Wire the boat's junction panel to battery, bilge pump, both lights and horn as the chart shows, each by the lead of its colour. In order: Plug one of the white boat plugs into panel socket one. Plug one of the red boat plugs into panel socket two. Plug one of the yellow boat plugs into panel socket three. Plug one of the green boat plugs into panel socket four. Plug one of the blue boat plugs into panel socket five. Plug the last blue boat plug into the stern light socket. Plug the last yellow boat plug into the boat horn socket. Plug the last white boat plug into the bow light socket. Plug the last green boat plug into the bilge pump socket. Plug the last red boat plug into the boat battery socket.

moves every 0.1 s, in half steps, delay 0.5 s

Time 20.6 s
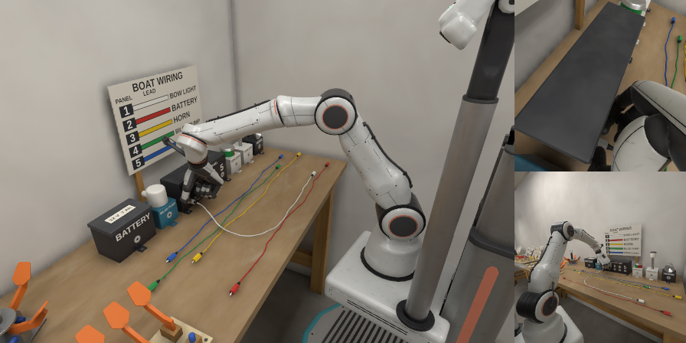C527 R439652490462591483544534583009t523545655i526588657m509563595r485560582l469557576e551558449

R511490500t500496500i499504500l501499501
R523474496
R541452492500502500500l500499501
R558436487503506499500m500500501l500500501
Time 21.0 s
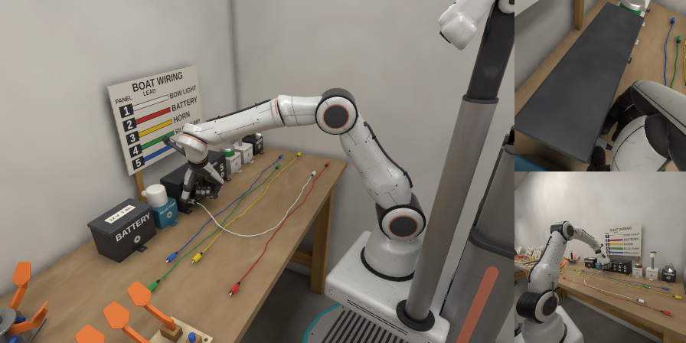C527 R439652490462591483544534583009t524545655i525589657m509561604r486557593l469557582e551557449

R575438498503512497500
R589460520501518496500
R596478540502522494500
R598488547504524495500
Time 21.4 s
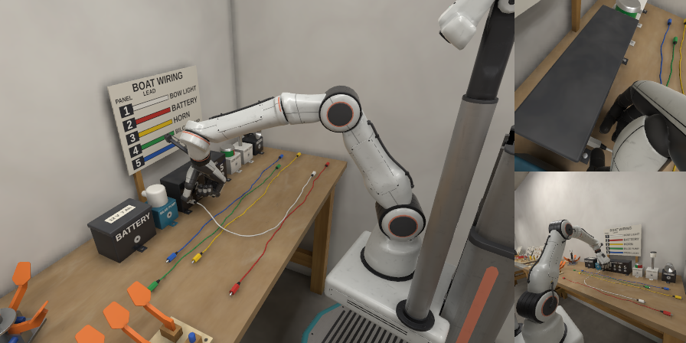C527 R442648489462591483544534583014t524541655i524592657m508562605r486557594l470556584e554556448

R599490549505526493500
R598494551505528493500
R598496553507528494500
R596496552507528494500
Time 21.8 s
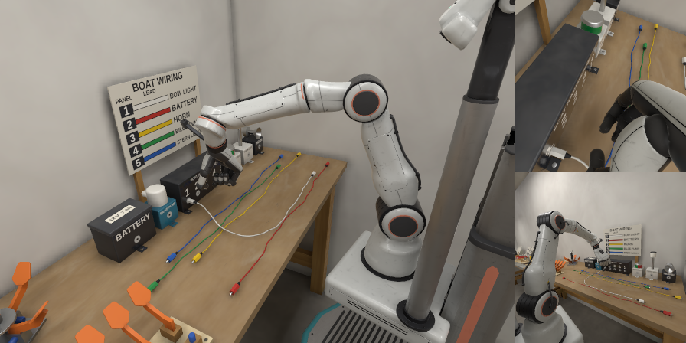C527 R459638491461591489553532579015t524541655i524593657m509561606r486557594l469556585e567549445

R596498552505530491500
R593500553505532491500
R593500553507532492500
R595498554507532494500
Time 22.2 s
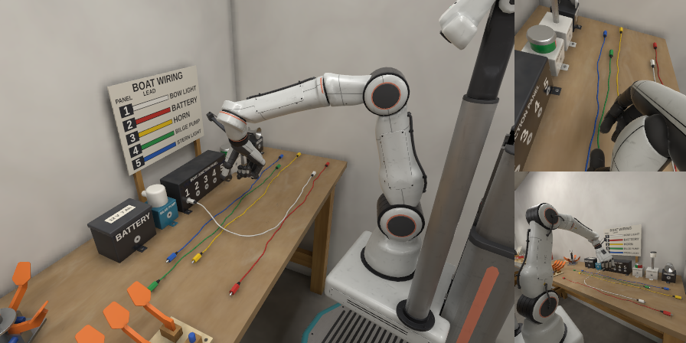C527 R480636502462593499568528568015t524541655i524593657m509561606r486557594l469556585e579545445

R593502553507530494500
R595504554507530492500
R595504554507532492500
R593504553505532493500
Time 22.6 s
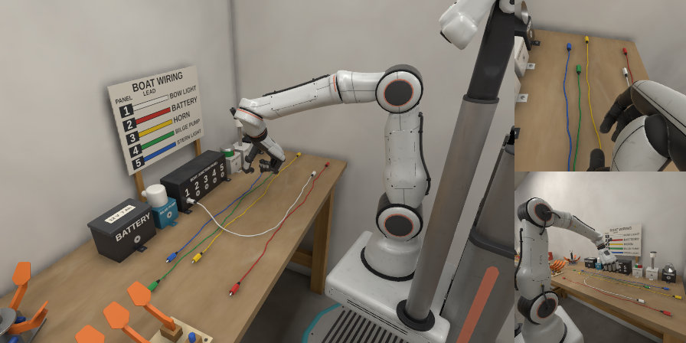C527 R500636515467594511582523553015t524541655i524593657m509561606r486557594l469556585e587543444

R593506555505530493500
R593508555507530492500
R593512555507530492500
R593514555507528494500
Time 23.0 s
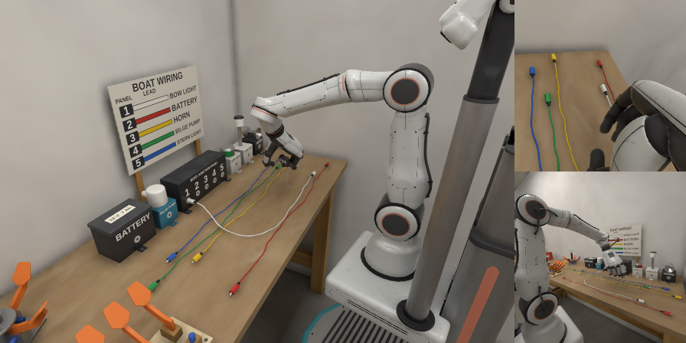C527 R521636527474594521592518534015t524541655i524593657m509561606r486557594l469556585e592542443

R591518555507526494500
R593520553507526494500
R591526553505524493500
R588532551505524493500
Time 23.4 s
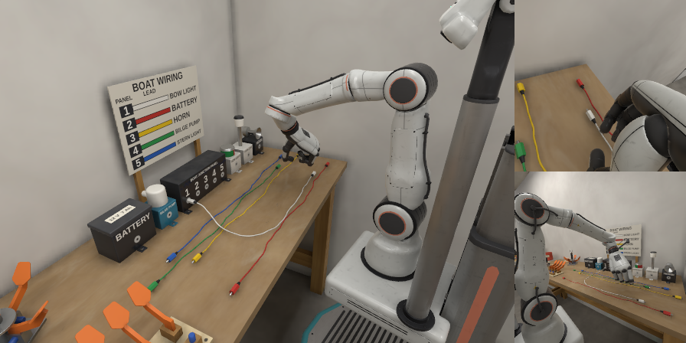C527 R541637539482594530598514514015t524541655i524593657m509561606r486557594l469556585e593542444

R575534545504518495500
R556532533503510497500
R536522519
R516510508
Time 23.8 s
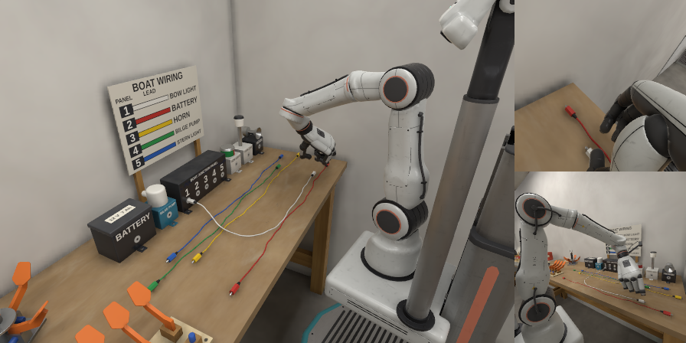C527 R561642551491593535599511496015t524541655i524593657m509561606r486557594l469556585e593543447

hold
hold
hold
hold
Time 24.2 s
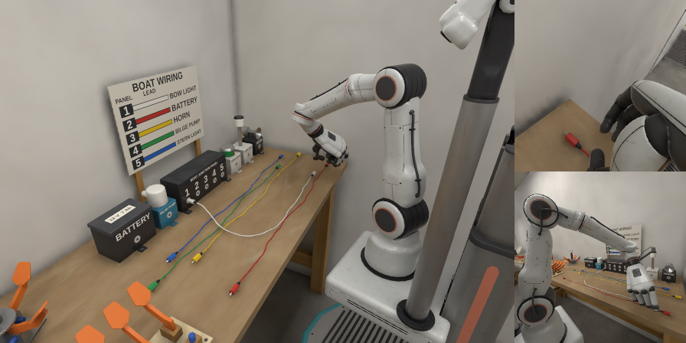C527 R576649560497593537599509486015t524541655i524593657m509561606r486557594l469556585e591544454

R498500499
hold
R500500500
R500500500
hold
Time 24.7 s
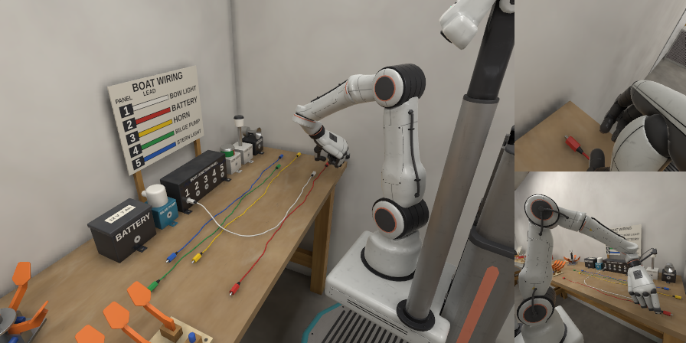C527 R577649560497593538599509486015t524541655i524593657m509561606r486557594l469556585e591544455

hold
R503500516
R505502532502498501500
R505506544503498499500
R504512546504500499500
R504530531
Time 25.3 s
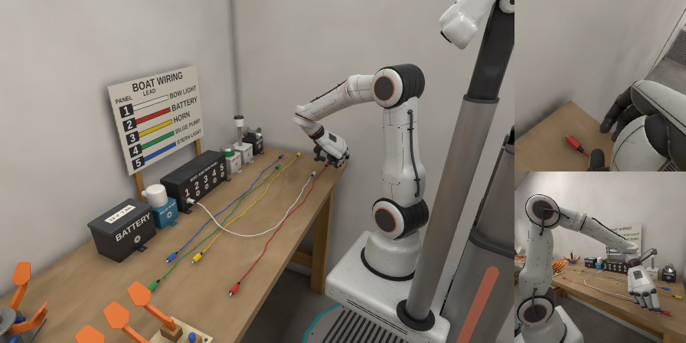C527 R576650560498593538599509485015t524541655i524593657m509561606r486557594l469556585e590544455

R502542511t500503500i500497500
R502538501t501506500i501494500
R501528498
R501514498i501494499
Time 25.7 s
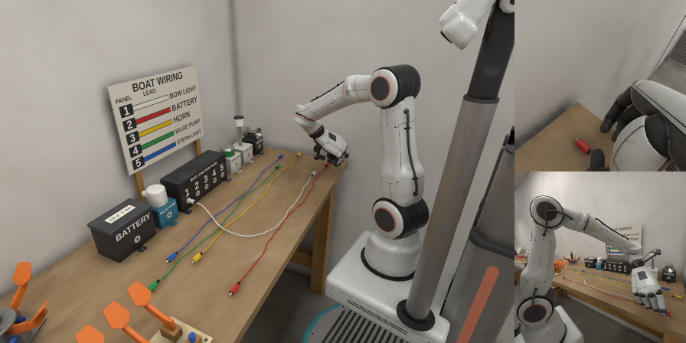C527 R577650565497592538599509486015t524541655i524593657m509561606r486557594l469556585e589545459

Rt500501500i501494500
Rt499501500i500495500
Rt499502500i500495500
Rt500504500i500495500
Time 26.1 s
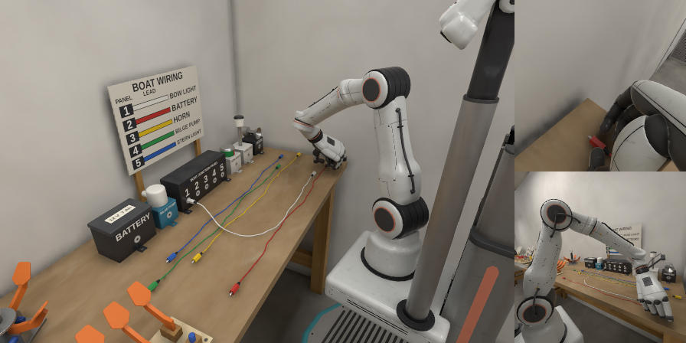C527 R577658571498592540599509486011t524544655i525591657m509561605r486557594l469556585e586547465

Rt500499500i499500500
Rt501503498i501497498m500500498r500501498l501500499
Rm500500496r500501496l501500497
Rt500504499m500500496r500500496l501500496
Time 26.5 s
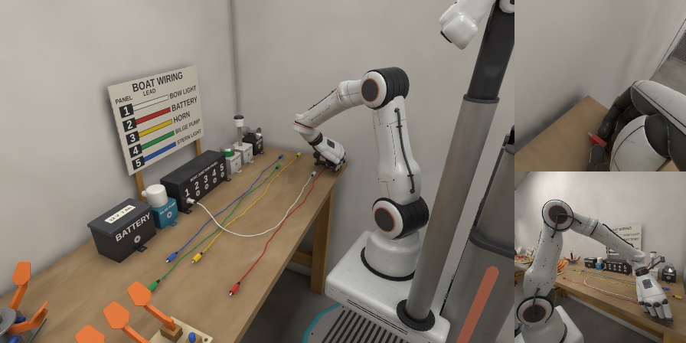C527 R577660571498592540599509486004t525547655i526583657m509561605r486557594l469556585e586548466

Rm500500496r500501496l500501497
R500496500m500500496r500501496l500501497
R498486499i500497500m500500496r500501496l500501497
R494472498500498500500t501503499m500500496r500501496l501501497
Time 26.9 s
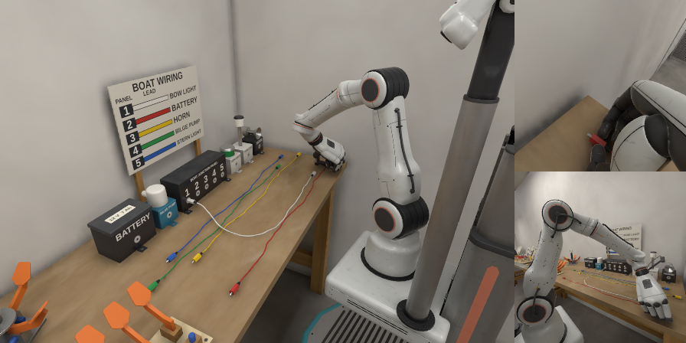C527 R577660571498592540599509486002t524548655i526582656m509561605r486557594l470556584e586548466

R486452497500494500500t501504499i500496499m500500496r500501496l501501497
R475440497499490502500t501505498m500500496r500501496l500501497
R454434502497486503500i500496498m500501496l500501497
R433438508495484502500t501506498i501495498m500501497r499501497l500501497
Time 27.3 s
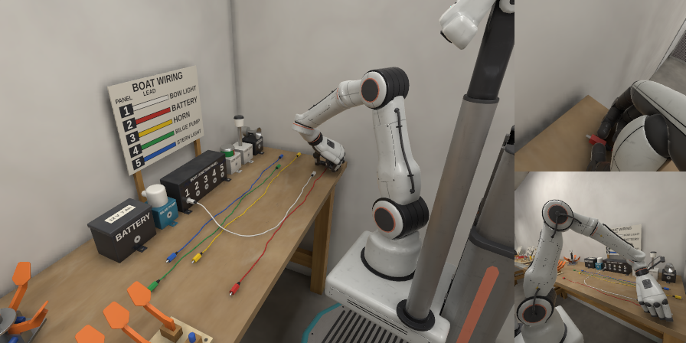C527 R577660571497592540599509486000t524550654i527580656m509562599r486558588l469557580e586548466

R416450514495482502500t501507497i501493497m500501497r499502498
R406468517497480503500m500501498
R401482519496476505500t501508496i502492496r500501499
R399492519496476505500t501509496i502491495
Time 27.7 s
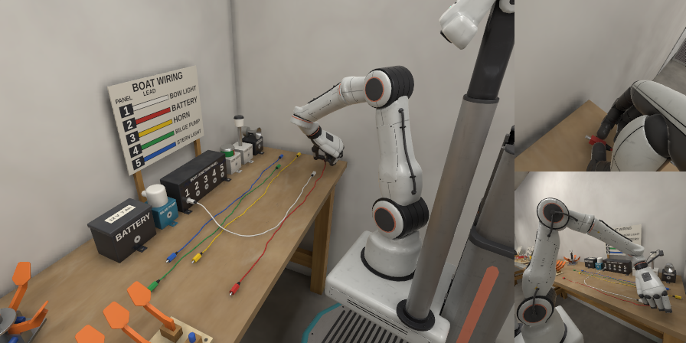C527 R574650571495592539599509490000t525550654i526579656m509562594r486559583l469558576e588546461

R399498508496476505500t501510496m500500501
R400500493496474505500i501490495
R405498476497474508500t501511495
R408498460497474508500m500500499
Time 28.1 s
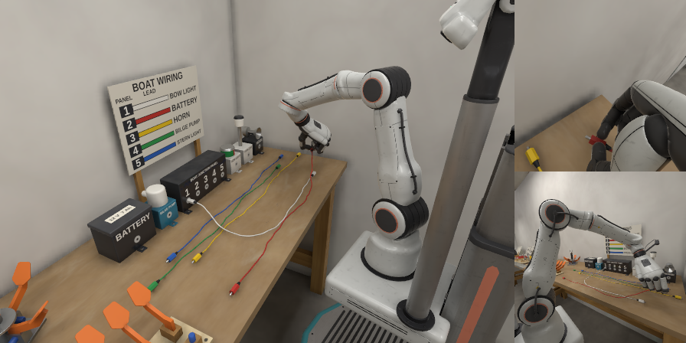C527 R556640573489593535599511503000t525551654i526579657m509563590r485561580l469559573e584547462

R415498448495472507500
R421500437495472507500
R429498427495474507500
R435498421493474506500
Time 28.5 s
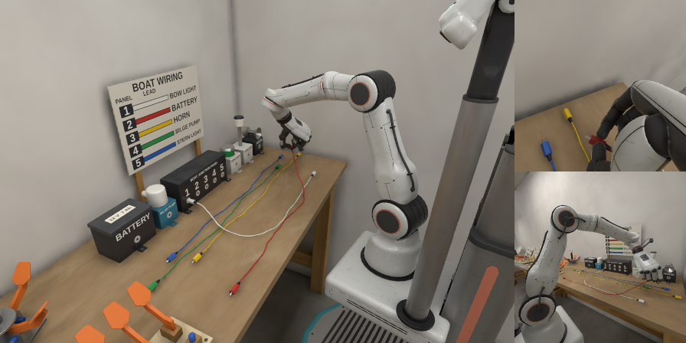C527 R537639575482594529598513518000t525551655i526579657m509563590r486561580l469559573e577550466

R440498419493472506500
R444500414493472506500
R449500411494474504500
R452500410494474504500
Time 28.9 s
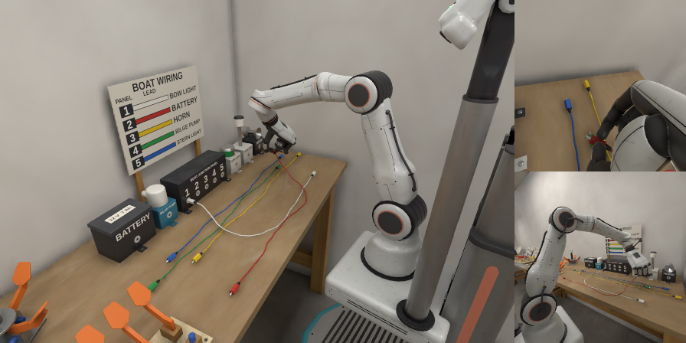C527 R516639565474594522592517536000t524551655i526579657m509563589r486561580l469559573e575549462

R452500410493474506500
R452500410493476506500
R449502411494476504500
R449504413494476504500
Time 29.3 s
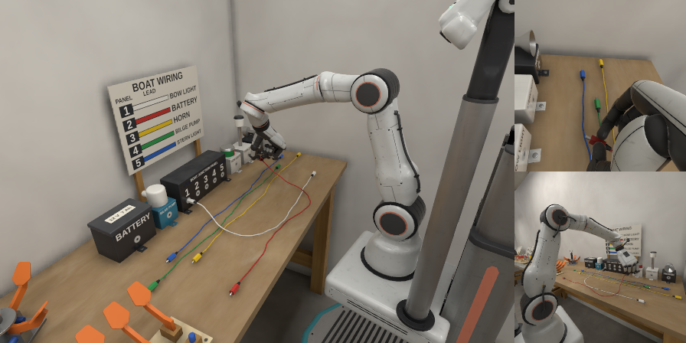C527 R500639545466594511581522555000t524551655i526579657m509563589r486561580l469559573e577547455

R446508414492476504500
R443512417492478504500
R436518423494478504500
R435526434494480504500
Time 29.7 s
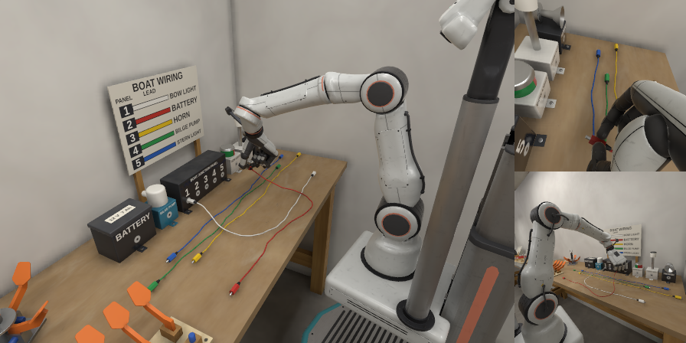C527 R489639525463593502569526568000t524551655i526579657m509563589r486561580l469559573e581545449

R432536458494484504500
R435542480496488505500
R448538498
R464526506
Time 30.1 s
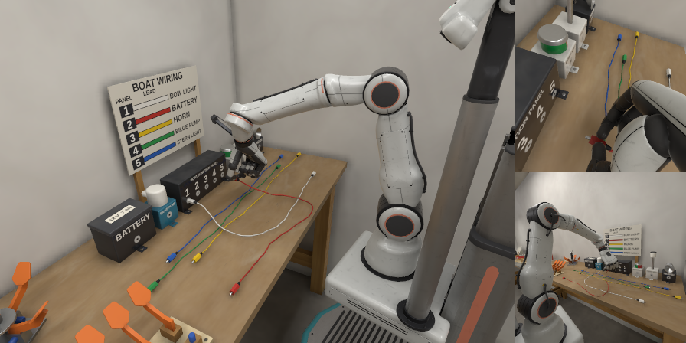C527 R478640508462592493557530577000t524551655i526579657m509563589r486561580l469559573e580545446

R483512506
R496502505499500502500
hold
Rt501507497i502492496m500501499r500501499
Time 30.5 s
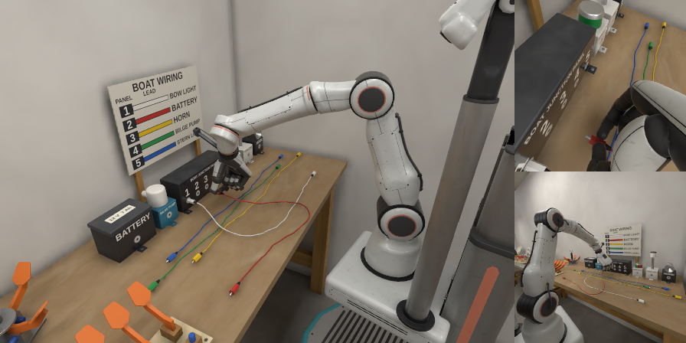C527 R462648495461591485545533583000t524551655i526579657m509563589r486561580l469559573e570548447

Rt501505498i501495497l500500499
hold
hold
R504496501l501500500
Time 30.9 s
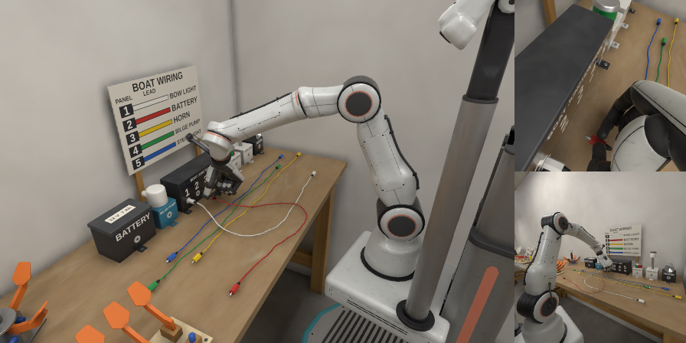C527 R456652496461591484544534583000t524551655i526579657m509563589r486561580l469559573e565550448

hold
hold
hold
R486500508498496499500t501508497i502492496m500499502r500500501l501500501
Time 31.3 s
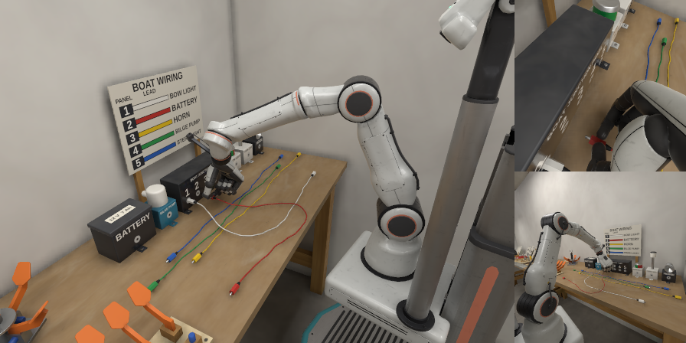C527 R456652496461590484544534583000t525551655i526579657m509564588r486561579l468559572e565550448

R470500517498494499500t501511495i502489494
R466500522499494497500m500500501
R472498518t501513494i502487493r499500499
R483498513m500501499
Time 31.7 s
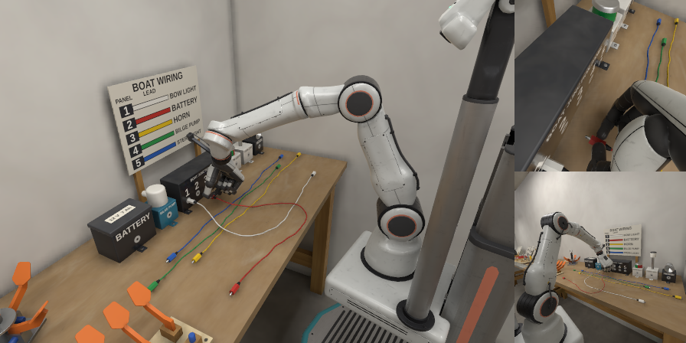C527 R457652496461590484544534583000t525551655i526579657m509564588r486561579l469559572e565550448

R489498507t502515493i503485492
R494496504m500500499l500500499
R497498503501502503500t501512495i502488494
R497498501t502513494i503487493
